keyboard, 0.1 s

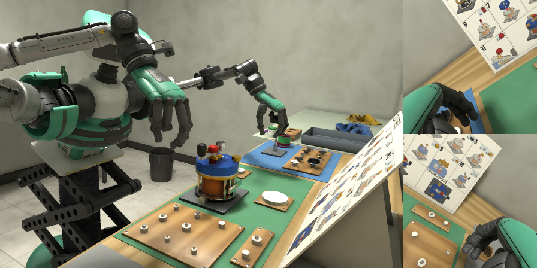R -57 155 550, -1 100 0, 80 1 -60, 32, tips 15 23 124, 24 70 125, 6 70 125, -9 40 66, -22 39 60. L 235 224 932, 0 100 0, -89 0 45, 29, tips 15 -24 124, 24 -69 125, 6 -69 125, -10 -40 66, -22 -40 59. Base. Camera 356, 1 25 97, 100 -5 0

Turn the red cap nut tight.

-
